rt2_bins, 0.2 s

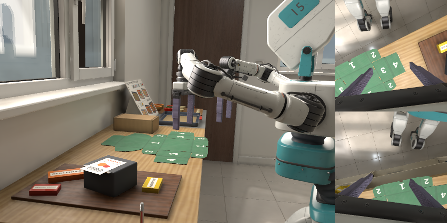R 414 -150 921, 0 0 -100, 0 100 0, 128. L 480 161 935, 0 0 -100, -5 100 0, 128. Base. Camera -5 1167 1163, 48 -86 -16, -87 -49 3

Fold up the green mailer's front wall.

0 128 128 128 128 128 128 0 128 128 128 128 128 128 0 165 129 133
